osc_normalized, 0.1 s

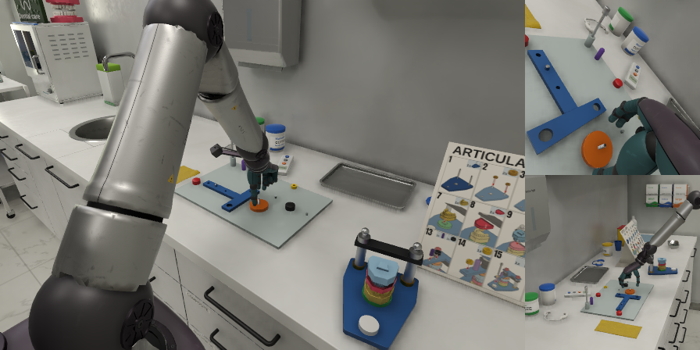R 603 234 59, 1 1 -100, 89 45 1, 70, tips 15 5 125, 24 89 125, 6 89 125, -10 40 66, -22 39 59. Base. Camera 0 -281 549, 68 56 -48, 63 -77 -1

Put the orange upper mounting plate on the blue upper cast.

[-0.002, 0.000, -0.039, 0.000, 0.000, 0.000, -0.46, 0.000, 0.000, 0.000, 0.000, 0.000, 0.000, 0.000, 0.000, 0.000, 0.000, 0.000, 0.000, 0.000, 0.000, 0.000, 0.000, 0.000, 0.000]
